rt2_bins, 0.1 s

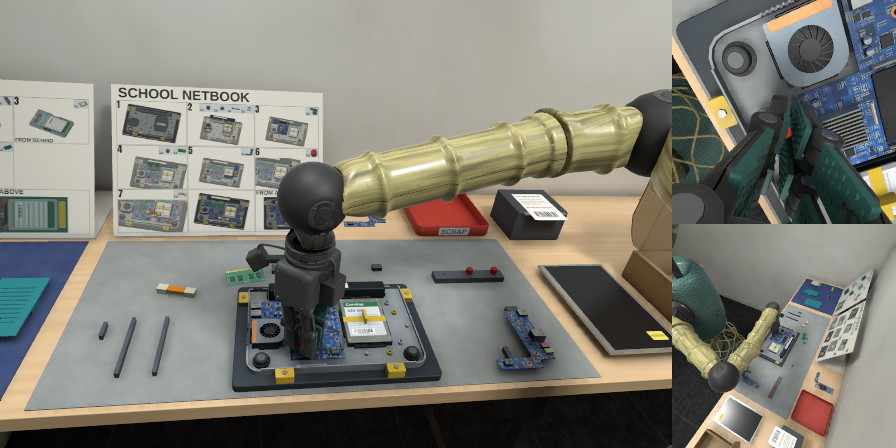R 588 19 48, 0 0 -100, 62 -78 0, 5. Camera 135 186 540, 78 -35 -52, -36 -93 8

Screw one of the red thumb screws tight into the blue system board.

0 128 128 128 128 128 147 210
